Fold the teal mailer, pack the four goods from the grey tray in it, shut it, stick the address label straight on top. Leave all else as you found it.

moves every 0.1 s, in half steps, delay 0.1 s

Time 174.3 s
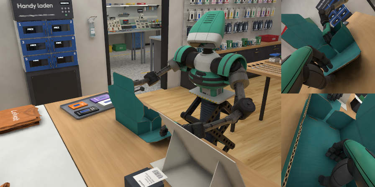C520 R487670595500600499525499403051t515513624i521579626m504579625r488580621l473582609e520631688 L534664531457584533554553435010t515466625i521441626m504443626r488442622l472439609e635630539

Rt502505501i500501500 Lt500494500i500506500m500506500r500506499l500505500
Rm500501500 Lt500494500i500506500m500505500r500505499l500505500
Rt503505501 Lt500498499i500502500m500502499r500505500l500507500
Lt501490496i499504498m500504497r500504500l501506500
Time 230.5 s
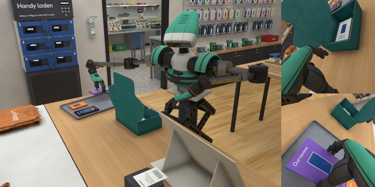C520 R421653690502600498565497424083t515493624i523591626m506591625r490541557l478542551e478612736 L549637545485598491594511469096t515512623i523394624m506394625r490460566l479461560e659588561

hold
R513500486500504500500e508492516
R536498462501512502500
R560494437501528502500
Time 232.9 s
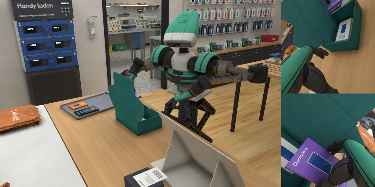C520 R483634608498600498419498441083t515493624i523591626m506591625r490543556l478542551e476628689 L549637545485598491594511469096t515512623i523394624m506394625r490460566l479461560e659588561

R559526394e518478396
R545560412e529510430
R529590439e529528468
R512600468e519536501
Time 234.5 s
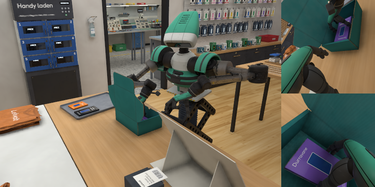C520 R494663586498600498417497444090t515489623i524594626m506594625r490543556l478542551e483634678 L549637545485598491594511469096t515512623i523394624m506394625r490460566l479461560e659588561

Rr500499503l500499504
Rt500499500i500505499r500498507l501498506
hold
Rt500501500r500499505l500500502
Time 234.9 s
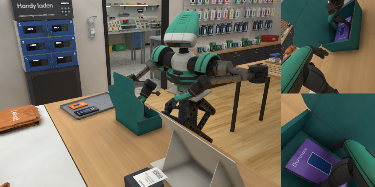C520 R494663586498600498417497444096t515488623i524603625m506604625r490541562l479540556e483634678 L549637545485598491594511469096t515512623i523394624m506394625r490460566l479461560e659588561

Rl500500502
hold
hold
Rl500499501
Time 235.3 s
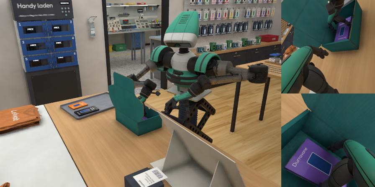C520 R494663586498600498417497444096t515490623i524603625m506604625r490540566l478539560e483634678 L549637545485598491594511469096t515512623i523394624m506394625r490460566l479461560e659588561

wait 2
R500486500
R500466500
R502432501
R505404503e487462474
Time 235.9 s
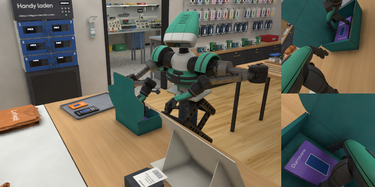C520 R494657586498600498417497444096t515490623i524603625m506604625r490540566l478539560e482632676 L549637545485598491594511469096t515512623i523394624m506394625r490460566l479461560e659588561

R496396524
R479406555
R461430587
R447456605
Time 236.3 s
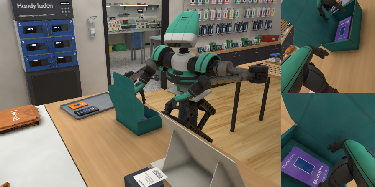C520 R491638595497600498418497443096t515489623i524603625m506604625r490540566l478539560e477626680 L549637545485598491594512469096t515512623i523394624m506394625r490460566l479461560e659588561

R439478615502512499500e463474613
R437490616502530499500e460442618
R432496613502546499500e466418614
R427500610501554498500e480426604
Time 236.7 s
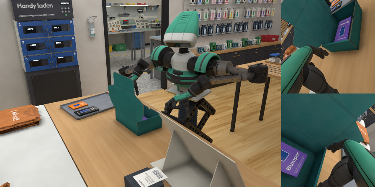C520 R480635615497600498411497454096t515489623i524603625m506604625r490540566l478539560e472621697 L549637545485598491594511469096t515512623i523394624m506394625r490460566l479461560e659588561

R415504601501558498500e496454588
R403510587502560499500e505480567
R388514562502560499500e506492540
R380520538502560499500e502500506
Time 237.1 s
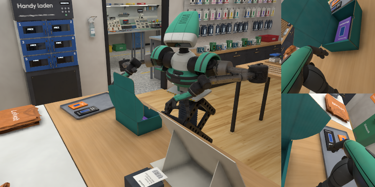C520 R460637635498600500400498497096t515489623i524603625m506604625r490540566l478539560e470610717 L549637545485598491594511469096t515512623i523394624m506394625r490460566l479461560e659588561

R373522512500558500500e495506474
R371524496500558500500e493508448
R370522486501558502500e492506430
R370520484501560502500e493500417
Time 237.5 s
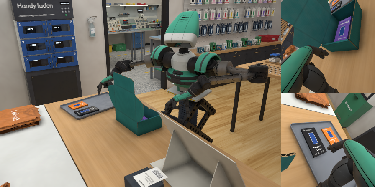C520 R435641636499600501407499537096t515489623i524603625m506604625r490540566l478539560e469611709 L549637545485598491594511469096t515512623i523394624m506394625r490460566l479461560e659588561

R375518487501558502500
R379514488501554502500
R392510489501548504500
R417508491501536504500
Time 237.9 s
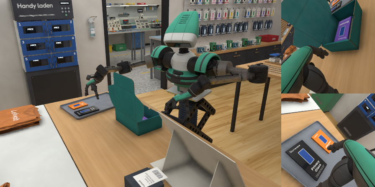C520 R411644633500600502427499569096t515489623i524603625m506604625r490540566l478539560e469609690 L549637545485598491594511469096t515512623i523394624m506394625r490460566l479461560e659588561

R447504493501524504500
R474502496499512504500
hold
hold
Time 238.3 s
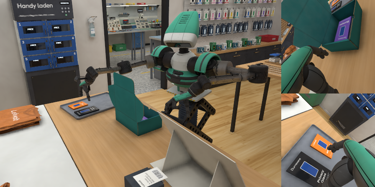C520 R404645633499600502436498576096t515489623i524603625m506604625r490540566l478539560e470607681 L549637545485598491594511469096t515512623i523394624m506394625r490460566l479461560e659588561

hold
R501522504500502500500
R504546507
R504568509500504500500
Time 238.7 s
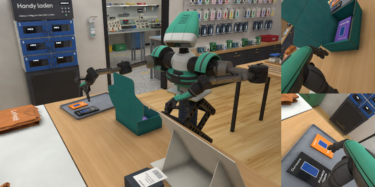C520 R404648633498600502436497577096t515489623i524603625m506604625r490540566l478539560e470607682 L549637545485598491594511469096t515512623i523394624m506394625r490460566l479461560e659588561

R504574509500506500500
R503568505
R502556501
R500546500e505510497
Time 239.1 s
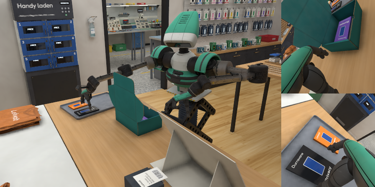C520 R405661634498600502438497579096t515489623i524603625m506604625r490540566l478539560e472614682 L549637545485598491594511469096t515512623i523394624m506394625r490460566l479461560e659588561

R500540500e503508497
R500532500
R502528499
R500516500
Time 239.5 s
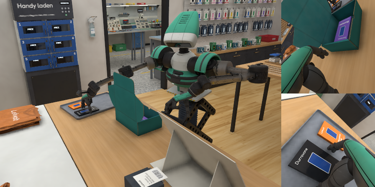C520 R405670634498600502438497579096t515489623i524603625m506604625r490540566l478539560e473616682 L549637545485598491594511469096t515512623i523394624m506394625r490460566l479461560e659588561

hold
hold
hold
hold
Rt500509501i500497500m500495500
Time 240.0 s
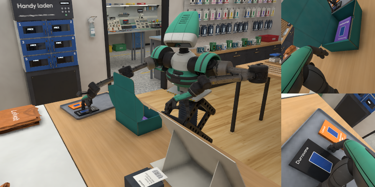C520 R405670634498600502438497579096t515489623i524603625m506605625r490540566l478539560e473617681 L549637545485598491594511469096t515512623i523394624m506394625r490460566l479461560e659588561

hold
Rt500509501m500494500
Rt500509501m500494500
Rm500494500
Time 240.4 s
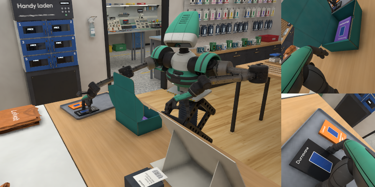C520 R405670634498600502438498579087t515495624i523596627m506599625r490540566l478539560e473617681 L549637545485598491594511469096t515512623i523394624m506394625r490460566l479461560e659588561

Rt500507500m500494500
Rt500507501i500508498m500495501
Rt500508501m500495501
Rt500508501m500495500
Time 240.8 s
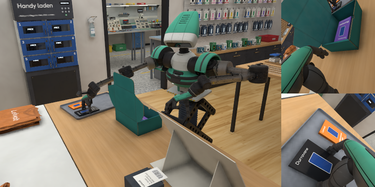C520 R405670634499600501438498579083t515498624i523600626m506592625r490540566l478539560e473617682 L549637545485598491594511469096t515512623i523394624m506394625r490460566l479461560e659588561

Rt501504501i500502500m500499500
Rt501517501i500494502m500494499r500500499l501500498
Rt502530499i500487503m500488499r500500497
R499500502t502536497i500485503m500484498l501500497
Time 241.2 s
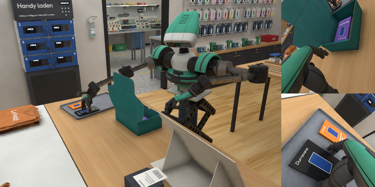C520 R405670634499600501438498579080t515500624i523599626m506591625r490540565l479539559e473616682 L549637545485598491594511469096t515512623i523394624m506394625r490460566l479461560e659588561

R499490502m500483498r500500497
R499472502i499491501m500479497r500500497l501500497
R500448500i499490501r500500497
R501430502t500531496r500500497l500500498
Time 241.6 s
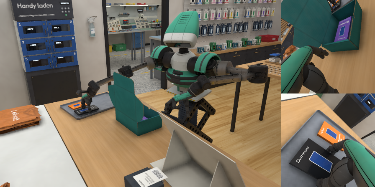C520 R404667634498600502438498579075t516504625i523594627m506593625r491540561l479539555e472616682 L549637545485598491594511469096t515512623i523394624m506394625r490460566l479461560e659588561

R502426499r500500497l500500498
R501438502
R500464500r499501498l500501498
hold
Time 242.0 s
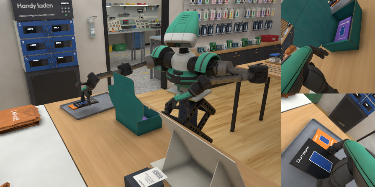C520 R405654635498600502438497579074t515504624i523594627m506593625r491540558l479539553e471611683 L549637545485598491594511469096t515512623i523394624m506394625r490460566l479461560e659588561

hold
Rr500502499l500501499
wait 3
R532498502
R566496506e493510545
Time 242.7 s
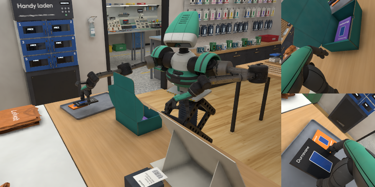C520 R405653634498600502438497579074t515504624i523594627m506593625r490542556l478541551e471611683 L549637545485598491594511469096t515512623i523394624m506394625r490460566l479461560e659588561

R595490506e486482564
R607488507e479440563
R616484509499498498500e481420553
R618478510501494498500e487414547
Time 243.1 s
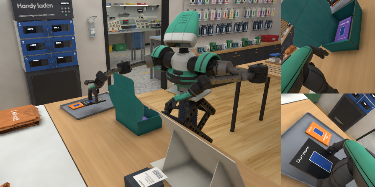C520 R421652635497600502438497578074t515504624i523594627m506593625r490542556l478541551e468607693 L549637545485598491594511469096t515512623i523394624m506394625r490460566l479461560e659588561

R617466511501472498500t499531496i500491501r500501499l500501500e494418549
R615460511501448498500e500424556
R613454506501434496500e506424554
R611454498501430496500e511426541
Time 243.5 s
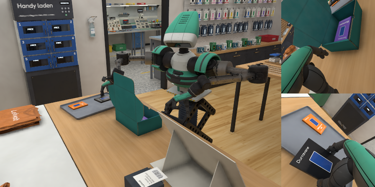C520 R446645637496600501421496561074t514504624i524594627m507593625r490543556l478542551e467588706 L549637545485598491594511469096t515512623i523394624m506394625r490460566l479461560e659588561

R608456478501430498500e509446518
R602462457502430499500e506462492
R592472433502430499500e502476468
R582478417501430498500e501482456
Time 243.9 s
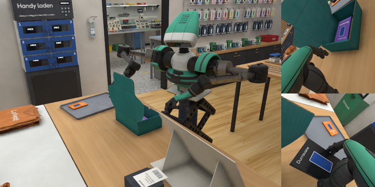C520 R467637631496600500402496518074t514504624i524594627m507593625r490543556l478542551e468579706 L549637545485598491594511469096t515512623i523394624m506394625r490460566l479461560e659588561

R573484407501430498500e503482448
R567490400500430500500t502531497e502492446
R560494396500428500500e502508444
R557502394499432498500e502514444
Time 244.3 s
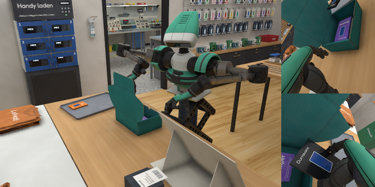C520 R481634612497600500405497470074t514504624i524594627m507593625r490543556l478542551e469578695 L549637545485598491594511469096t515512623i523394624m506394625r490460566l479461560e659588561

R553510395498452499500e510506427
R552524398498474501500
R541550413498490501500
R529576437
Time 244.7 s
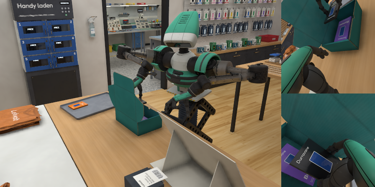C520 R492638592498600500417498444074t514504624i524594627m507593625r490543556l478542551e472580678 L549637545485598491594511469096t515512623i523394624m506394625r490460566l479461560e659588561

R512586466
R501578487e503534481
R498564499e500526492
R498548501e499520496
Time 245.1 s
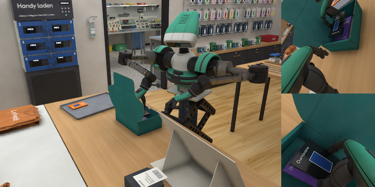C520 R494654586498600500417498444074t514504624i524594627m507593625r490543556l478542551e473587672 L549637545485598491594511469096t515512623i523394624m506394625r490460566l479461560e659588561

R500534500e499516498
R499520498t502525498i499493501m499483498
R500512500t501510500i500497500m500493500
Rt500499500i500501500m500501500
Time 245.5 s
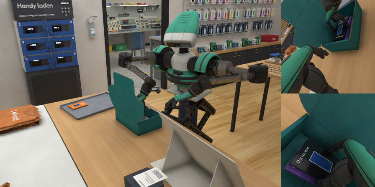C520 R494660586498600499417498444075t515504624i523594627m506593625r490543556l478542551e473590671 L549637545485598491594511469096t515512623i523394624m506394625r490460566l479461560e659588561

Rt499499500
Rt499499500i500502500m500502500
Rt499499500i500502500m500502500
Rt500495500i500503499m500505500r500500501l500500501
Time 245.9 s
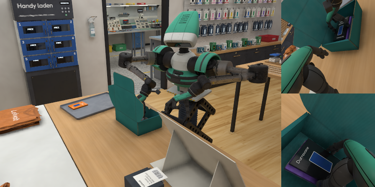C520 R494660586498600499417498444079t515501624i524596627m507595625r490543556l478542551e473590671 L549637545485598491594511469096t515512623i523394624m506394625r490460566l479461560e659588561

Rt500489500i500505499m500505500r500498504l501498503
Rt501493500i500506498r500499504l501497504
Ri500508498m500501500r500498506l500499504
Ri500505498l500499503
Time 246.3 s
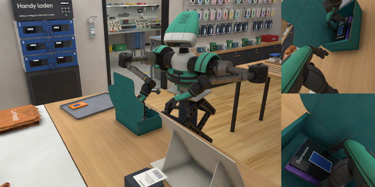C520 R494660586498600499417497444093t515492624i523600626m507600625r490541560l479539555e473590671 L549637545485598491594511469096t515512623i523394624m506394625r490460566l479461560e659588561

Rt500501500i500502499r500500504
Ri500499500r500500502l501500502
Ri500497501r500500502l501500502
Rr500500502
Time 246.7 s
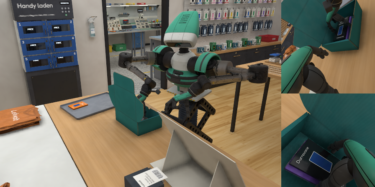C520 R494660586498600499417497444093t515493624i523603625m507600625r490541564l479539558e473590671 L549637545485598491594511469096t515512623i523394624m506394625r490460566l479461560e659588561

Rl500500502
hold
R501484502
R501462502
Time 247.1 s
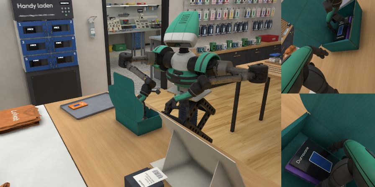C520 R494660586498600499417497444092t515493624i523600626m507600625r490541566l479539560e473590671 L549637545485598491594511469096t515512623i523394624m506394625r490460566l479461560e659588561

R501428504
R503400510e495454522
R487400538e488448551
R466420577t500499500i500501500m500501500e477462593
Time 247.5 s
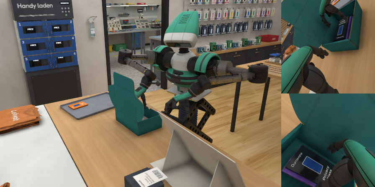C520 R494643588498600498417497444092t515493624i523600626m507600625r490541566l479539560e472582676 L549637545485598491594511469096t515512623i523394624m506394625r490460566l479461560e659588561

R443450606t500496499i500504499m500504500e472480629
R434472619e479500642
R428488620500508500500e492508643
R425494617500518500500t500499500e503514638
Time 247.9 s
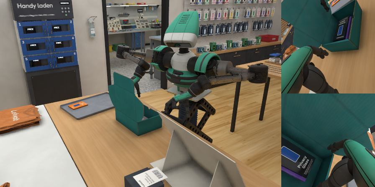C520 R481635610497600498417497445096t515490623i524604625m507604625r490541566l479539560e468580703 L549637545485598491594511469096t515512623i523394624m506394625r490460566l479461560e659588561

R417502610498530501500e513522623
R404504601498542499500e518526603
R397506597496550499500e523522589
R399512595496554499500e524520574
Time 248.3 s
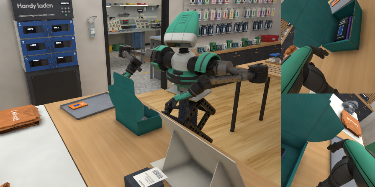C520 R466635629497600496407496464096t515489623i523604625m507604625r490541566l479539560e470584721 L549637545485598491594512469096t515512623i523394624m506394625r490460566l479461560e659588561

R393514582496554501500e519514551
R385518565496552501500
R377520551496552501500
R372522542496552501500
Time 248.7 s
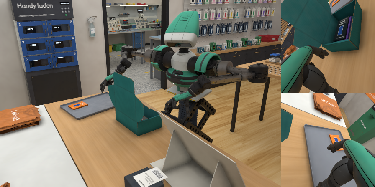C520 R444638644496600494400496500096t515489623i523604625m507604625r490541566l479539560e474587732 L549637545485598491594511469096t515512623i523394624m506394625r490460566l479461560e659588561

R369518536497552503500
R366516533495552503500
R366514533495554503500e481496451
R365512531494554502500e480492441
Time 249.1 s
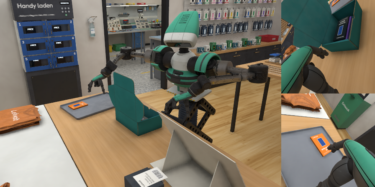C520 R418642651493599493406496535096t515489623i523604625m507604625r490541566l479539560e472589729 L549637545485598491594511469096t515512623i523394624m506394625r490460566l479461560e659588561

R365510531494552502500
R365510531495552503500
R387508527497544503500
R418504519497532503500
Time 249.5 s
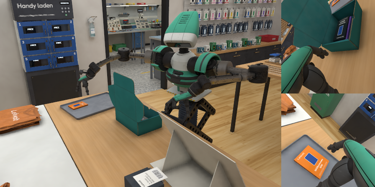C520 R389645659490599492427498569096t515490623i523604625m507604625r490541566l479539560e467589711 L549637545485598491594511469096t515512623i523394624m506394625r490460566l479461560e659588561

R455502510499518502500
hold
hold
R499500498
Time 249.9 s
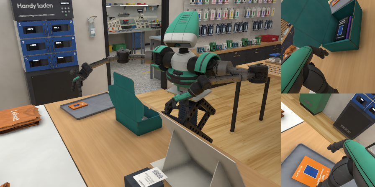C520 R383645660489599493433498574096t515489623i523604625m507604625r490541566l479539560e467590705 L549637545485598491594511469096t515512623i523394624m506394625r490460566l479461560e659588561

hold
hold
R505522505
R511544510
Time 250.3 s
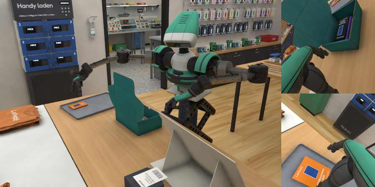C520 R383646660488599493433498574096t515489623i523604625m507604625r490541566l479539560e467590705 L549637545485598491594511469096t515512623i523394624m506394625r490460566l479461560e659588561

R514568513
R511574510500498500500e500520508
R507572504500498500500
R502558501
